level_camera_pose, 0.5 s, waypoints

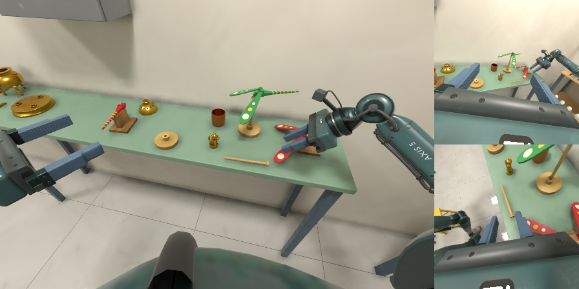R 205 380 394, -65 72 24, 34 0 94, 38. L -242 217 245, 63 7 77, 77 0 -63, 110. Base. Head -10 44. Camera 1289, 0 70 71, 100 0 0
R551595348435572524534500594038 L440554311563507577577500437110 B500500500 E500500

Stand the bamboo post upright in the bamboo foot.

R537613355443581513522500598038
